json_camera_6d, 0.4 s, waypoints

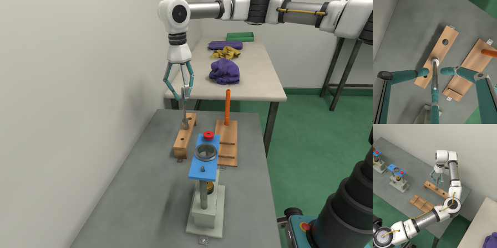R -12 -102 762, 8 82 57, 97 6 -21, 28, tips 0 -20 199, 17 10 199, -18 10 200. Base. Camera 560, -7 -82 -57
{"arm": {"position": [-0.012, -0.102, 0.762], "rotation": [0.209, -0.575, 0.791, 0.975, 0.059, -0.215], "gripper": 0.028, "thumb": [0.000, -0.020, 0.199], "index": [0.017, 0.010, 0.199], "middle": [-0.018, 0.010, 0.200]}, "base": [0.000, 0.000, 0.000]}

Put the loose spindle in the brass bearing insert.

{"arm": {"position": [-0.012, -0.097, 0.765], "rotation": [0.209, -0.573, 0.792, 0.975, 0.060, -0.214], "gripper": 0.028, "thumb": [0.000, -0.021, 0.200], "index": [0.018, 0.010, 0.199], "middle": [-0.017, 0.010, 0.200]}, "base": [0.000, 0.000, 0.000]}
